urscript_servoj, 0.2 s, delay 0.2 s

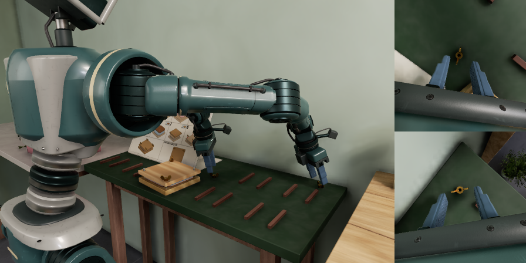R joints 85 45 -109 59 -103 55 61, 627 -434 41, 32 -23 -92, -59 -80 -1, 47. L joints 91 -4 -113 77 -97 61 18, 475 -98 48, 23 -8 -97, -90 -39 -18, 36. Torso joints 411. Base. Camera -314 -694 434, 74 62 -25, 64 -77 -2
servoj([1.4832, 0.7782, -1.9101, 1.0367, -1.7913, 0.9543, 1.0600]) # right
rq_move(146) # right
servoj([1.5873, -0.0739, -1.9804, 1.3403, -1.6943, 1.0688, 0.3167]) # left
rq_move(171) # left
set_torso([0.411])
set_base([0.000, 0.000, 0.0000])

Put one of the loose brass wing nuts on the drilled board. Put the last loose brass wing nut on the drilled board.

servoj([1.4335, 0.7394, -1.9051, 0.9565, -1.7859, 0.9080, 1.0294]) # right
servoj([1.5475, -0.0887, -2.0012, 1.2869, -1.7171, 1.0389, 0.2954]) # left
rq_move(219) # left
set_base([0.000, 0.000, -0.0001])
